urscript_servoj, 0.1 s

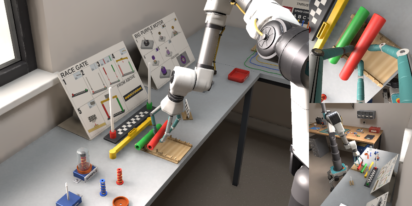R joints 22 107 -93 124 15 -33 -62, 210 -605 58, 16 -26 -95, -69 66 -30, 35, tips 0 -22 201, 21 13 200, -21 13 200. Torso joints 488. Base. Camera 631 589 957, -27 -82 -51, -95 31 1
servoj([0.3787, 1.8712, -1.6285, 2.1641, 0.2575, -0.5789, -1.0907])
rq_move(204)
set_thumb([0.000, -0.022, 0.201])
set_index([0.021, 0.013, 0.200])
set_middle([-0.021, 0.013, 0.200])
set_torso([0.488])
set_base([0.000, 0.000, 0.0000])

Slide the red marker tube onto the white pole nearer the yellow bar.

servoj([0.4090, 1.8746, -1.6734, 2.2162, 0.0789, -0.7333, -1.0987])
rq_move(225)
set_thumb([0.000, -0.012, 0.198])
set_index([0.019, 0.005, 0.198])
set_middle([-0.019, 0.006, 0.199])
